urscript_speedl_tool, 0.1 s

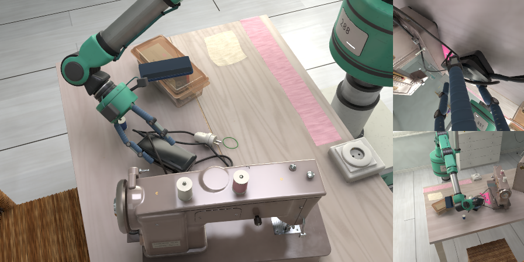R -102 882 591, 69 56 -46, -52 83 21, 83. Camera 965, -1 81 59, 100 1 0

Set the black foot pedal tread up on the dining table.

speedl(in_tool([-0.001, 0.044, -0.018, 0.00, 0.00, 0.00]), a=5)
rq_move(136)
